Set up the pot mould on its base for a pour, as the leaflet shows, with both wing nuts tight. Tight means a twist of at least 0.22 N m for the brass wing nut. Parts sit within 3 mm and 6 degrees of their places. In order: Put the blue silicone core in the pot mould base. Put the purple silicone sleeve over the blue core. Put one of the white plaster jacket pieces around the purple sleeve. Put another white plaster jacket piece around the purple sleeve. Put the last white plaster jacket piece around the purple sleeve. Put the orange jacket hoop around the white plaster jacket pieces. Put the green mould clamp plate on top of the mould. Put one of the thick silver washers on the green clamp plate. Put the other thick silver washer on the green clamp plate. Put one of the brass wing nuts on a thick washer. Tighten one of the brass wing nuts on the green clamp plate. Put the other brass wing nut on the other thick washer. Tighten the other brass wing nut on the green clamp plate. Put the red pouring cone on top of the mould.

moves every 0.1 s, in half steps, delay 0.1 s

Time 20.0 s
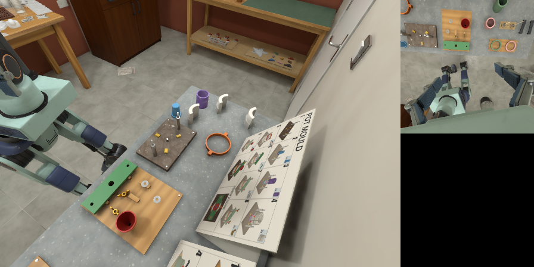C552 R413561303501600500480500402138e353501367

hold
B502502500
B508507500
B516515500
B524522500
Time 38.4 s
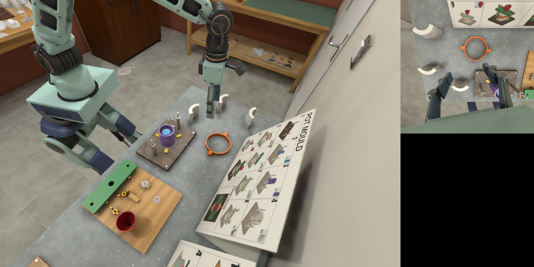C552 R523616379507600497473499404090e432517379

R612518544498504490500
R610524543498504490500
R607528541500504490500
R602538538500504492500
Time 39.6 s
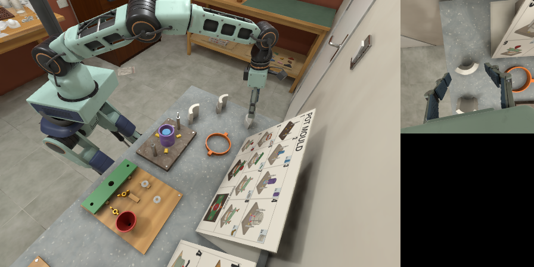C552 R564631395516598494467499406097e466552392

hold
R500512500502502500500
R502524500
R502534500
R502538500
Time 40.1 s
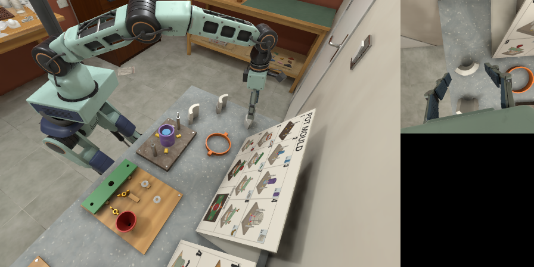C552 R564633395516599494466500406097e466553391

R500536500
R500528500500500500478
R500516500
R500508500
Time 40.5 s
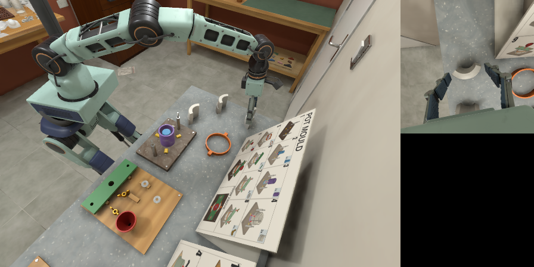C552 R565641395516599494466500406095e467555391

hold
hold
R498480500500502500500
R493456498502506500494
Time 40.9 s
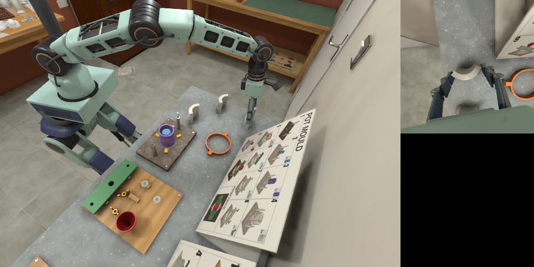C552 R565641395516598494466500406078e467556391

R479426491502518501500
R459410484505534503500e467438485
R436410477507552504500e452422481
R416420470508566506500e440414484
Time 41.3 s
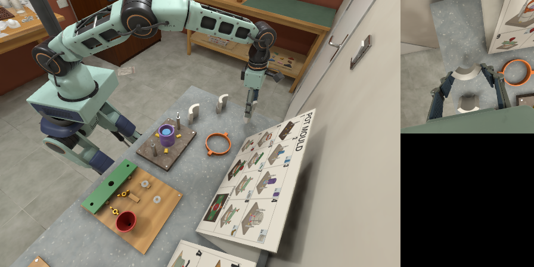C552 R560628393515599494453502412078e463546390

R407434466508574506500e437420489
R404446464506578507500
R401456465504582509500
R401464465504582507500
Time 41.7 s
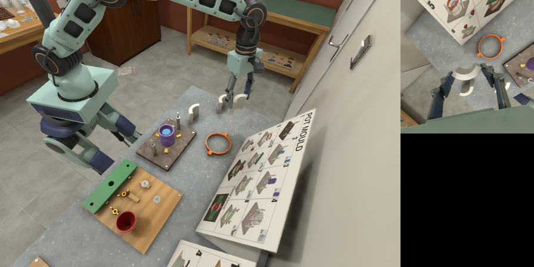C552 R543614387509599494419504442078e448528387

R402472465502580508500
R402478463500580508500
R402486465498580507500
R402490465496582507500
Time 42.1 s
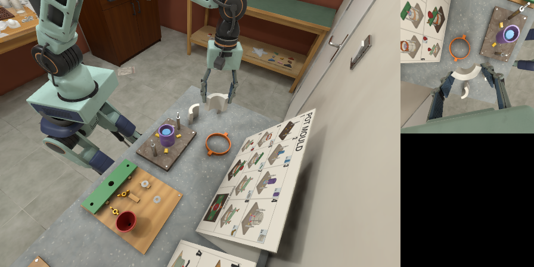C552 R519607379499600493400500507078e435516389

R402498465496580507500
R402510465494580508500
R407524468491576506500
R417536471491568506500
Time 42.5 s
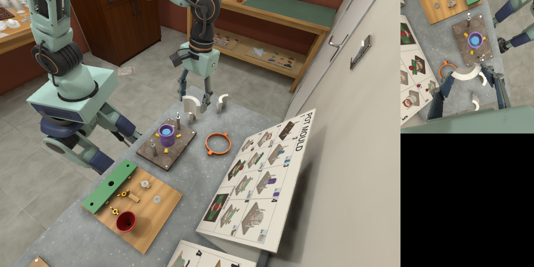C552 R498607371491599493422497563078e423509392

R445542479495546503500
R472540488497522503500
R491526496499508502500
hold
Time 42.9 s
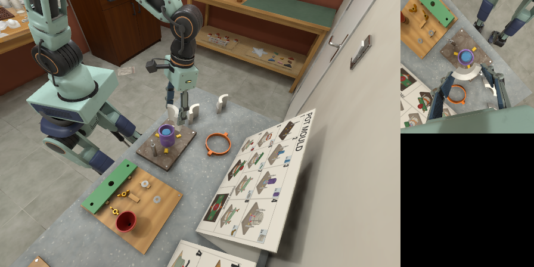C552 R485615366486599493450499586078e419507393

hold
hold
R498512500
R496526499498500499500e504502493
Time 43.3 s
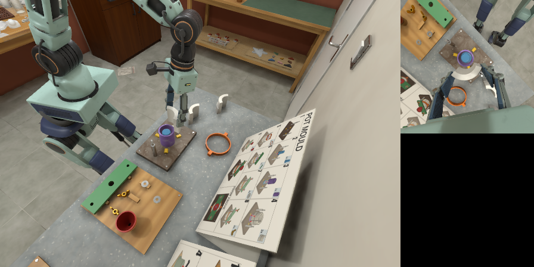C552 R485617366485599493450499587078e420508393

R496540499
R498548499
R500552500
R500550500
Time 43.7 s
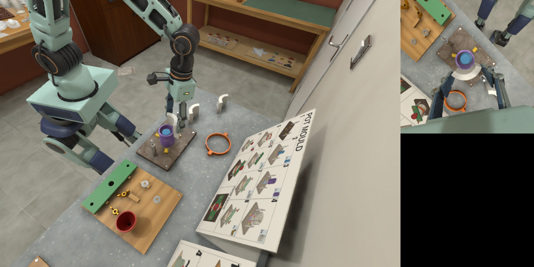C552 R484626366486599492451500587078e423509391

R498538499
R496530499
R498524499
R498520499
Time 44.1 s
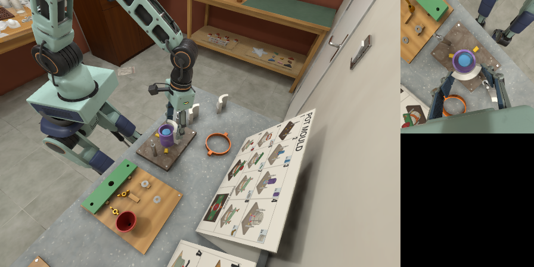C552 R484635366486599492451500587078e427511390

R500510500
R500502500
hold
hold
R500500500500500500512
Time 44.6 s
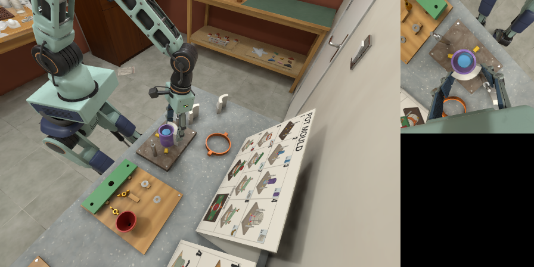C552 R484637366486599492451500587078e428512390

hold
hold
hold
hold
